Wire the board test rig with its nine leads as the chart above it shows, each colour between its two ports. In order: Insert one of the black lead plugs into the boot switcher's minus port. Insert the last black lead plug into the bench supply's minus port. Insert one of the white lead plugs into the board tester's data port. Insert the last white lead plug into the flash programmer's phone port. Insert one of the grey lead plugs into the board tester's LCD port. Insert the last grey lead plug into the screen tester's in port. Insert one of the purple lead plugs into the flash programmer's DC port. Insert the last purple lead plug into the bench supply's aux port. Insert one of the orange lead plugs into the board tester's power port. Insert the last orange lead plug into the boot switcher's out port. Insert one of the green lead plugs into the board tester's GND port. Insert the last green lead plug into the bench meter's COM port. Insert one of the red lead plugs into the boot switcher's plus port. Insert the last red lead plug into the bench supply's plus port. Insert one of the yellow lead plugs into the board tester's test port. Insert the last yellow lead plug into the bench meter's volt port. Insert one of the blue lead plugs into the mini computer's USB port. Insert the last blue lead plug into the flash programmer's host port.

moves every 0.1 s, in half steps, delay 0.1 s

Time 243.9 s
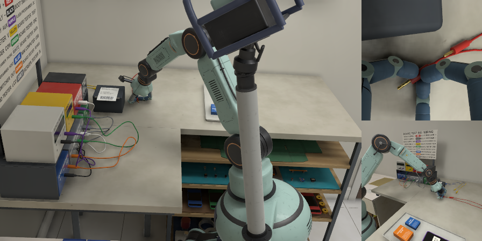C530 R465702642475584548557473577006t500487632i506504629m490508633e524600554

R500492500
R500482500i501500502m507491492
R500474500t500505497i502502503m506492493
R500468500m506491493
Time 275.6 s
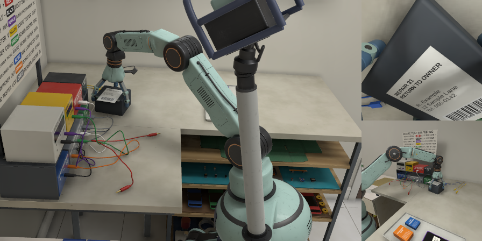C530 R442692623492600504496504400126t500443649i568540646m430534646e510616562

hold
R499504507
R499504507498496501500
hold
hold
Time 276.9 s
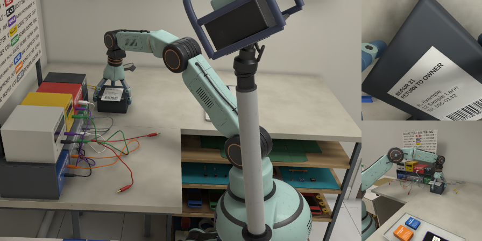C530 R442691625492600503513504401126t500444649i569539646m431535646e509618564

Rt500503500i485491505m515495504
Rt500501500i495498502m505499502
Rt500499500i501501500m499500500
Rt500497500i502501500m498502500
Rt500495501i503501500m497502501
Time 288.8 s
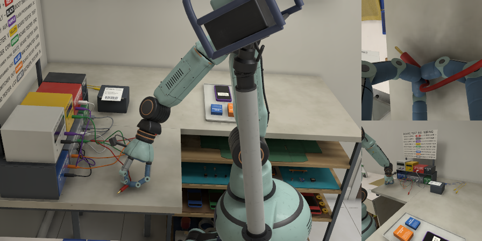C530 R471698491471584455546554570001t500491629i508502632m491502633e551584524

R498462501m514495490
R500466500t500505498
R500480500m515495489
hold
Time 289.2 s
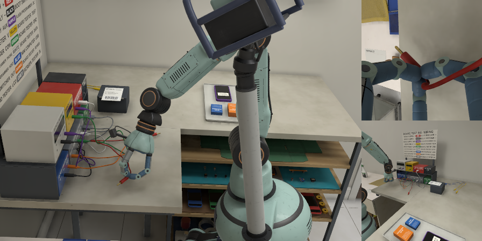C530 R471692491470584455546554570001t500491630i508502633m491502633e556583524

Ri485494489
hold
R500498500t500506497
R500486500504492507500
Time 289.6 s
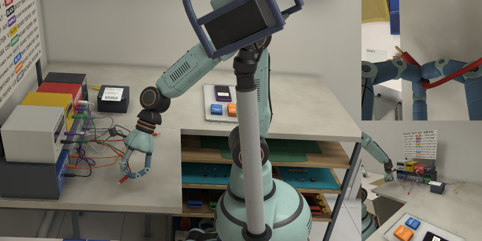C530 R471691491471584455546554570001t500492630i507502633m491502633e556583524

R502474499509482513500
R502470499517470521500
R500472500523456529500
R500474500527448531500
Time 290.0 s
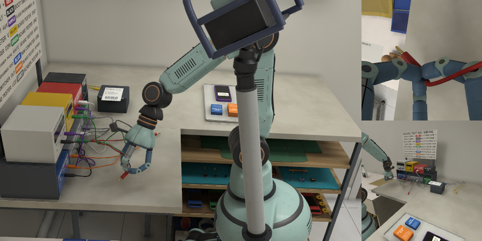C530 R471685492467584458520550584001t500492630i507503633m491502634e563582525

R501474497530446532500
R499476498531446531500
R497476499531446531500
R495480498530444530500
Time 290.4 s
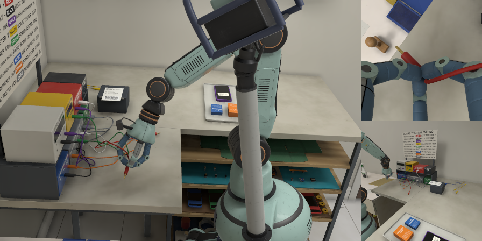C530 R471680491463585463472528592001t500492630i507503633m491502634e568582526

R494482496532444529500
R489486496531446527500
R484490495533446526500
R481494494535444525500
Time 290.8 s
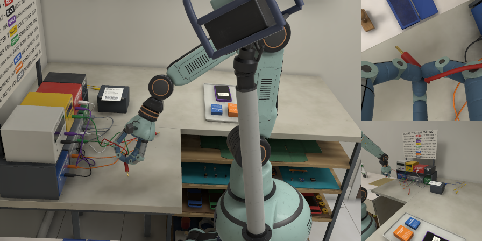C530 R468677491460586468433496574001t500492630i507503633m491502634e569583528

R481498494534444523500
R481498494534444523500
R481498494536442522500
R481502494535444521500
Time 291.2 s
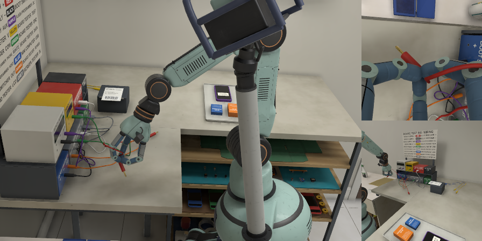C530 R464676489458587473412467533001t500492630i507503633m491502634e565583528

R481504494537444520500
R484504495537442520500
R484504495536444518500
R484506495536444518500
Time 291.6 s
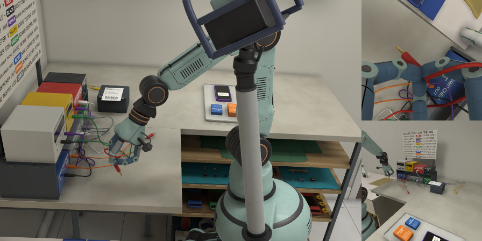C530 R460677488456587479414452483001t500492630i507503633m491502634e561583528

R484506495538442517500
R484508495538444517500
R484510495538444517500
R487510496538444514500
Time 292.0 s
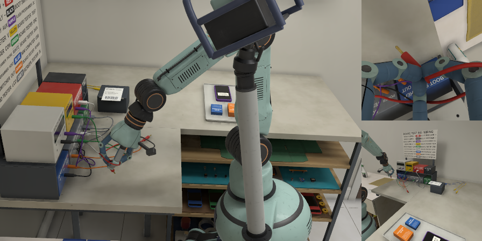C530 R456679487453587483439454435001t500492630i507503633m491502634e557583527

R487510496538442514500
R485512496538442513500
R485514496539444512500
R487512496539444512500
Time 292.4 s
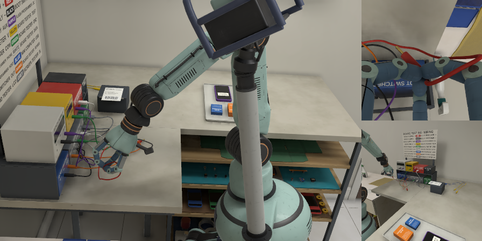C530 R453682486451586488479475405001t500492630i507503633m491502634e552584526

R487512496538444513500
R487514496538444513500
R487514496539444512500
R489516496540442509500
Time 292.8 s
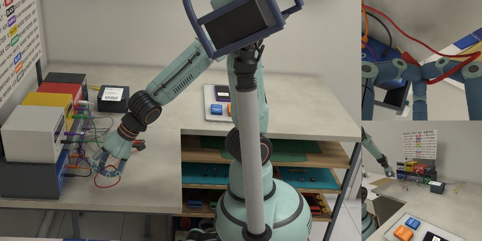C530 R450685485448585491523504403001t500492630i507503633m491502634e548584524

R489518496540442509500
R492520497539444507500
R497522499541444506500
R496522500539444507500
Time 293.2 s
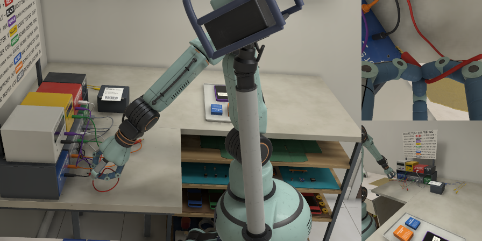C530 R448689485447584494561534428001t500492630i507503633m491502634e544585522

R491522500541442506500
R485520501541444506500
R479516499539444507500
R476514501537448506500
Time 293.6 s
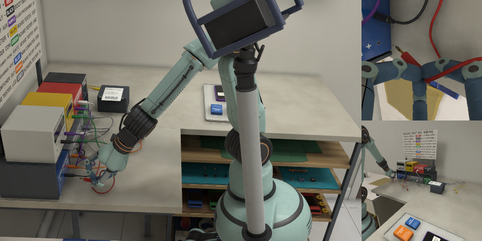C530 R445693485445583496581553474001t500492630i507503633m491502634e539586520

R474512502532456506500
R473514500521472505500
R472512498510486502500
R482508500
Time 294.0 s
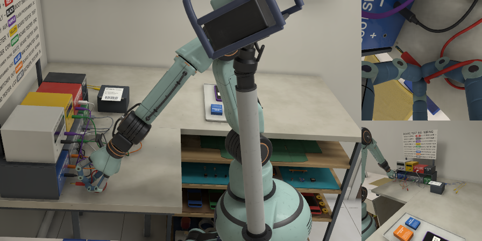C530 R439697485443582497582557503001t500492630i507503633m491502634e533588518

R494502501501500502500
hold
R502498499500500500500
R500500500
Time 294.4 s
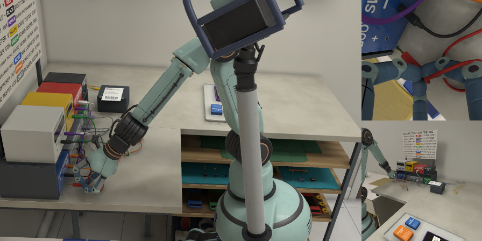C530 R438697485443582497582557504001t500492630i507503633m491502634e533588518

hold
R498500501t500506496i484492487m517494487
R492496502t500507496i483492487
R486494503t500507495m517493486
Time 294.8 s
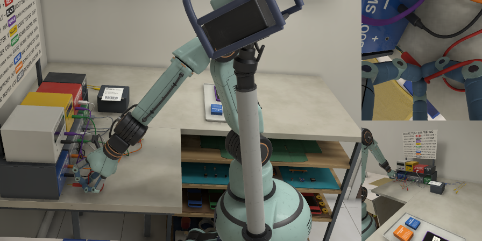C530 R438696485443582497582557504001t500492630i507503633m491502634e533589518

R483496502i483492486m518493486
R483496502501500502500
R488498499
R492504497t500508495
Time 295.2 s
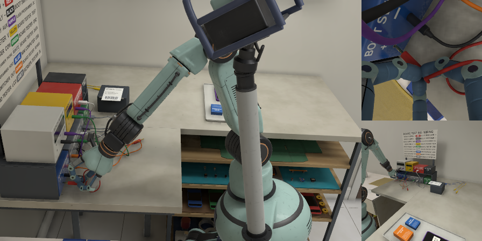C530 R434696485443582498582558504001t500492630i507502634m491502634e531589517

R493506495
R493506495
R494502496
R491500500i482491486
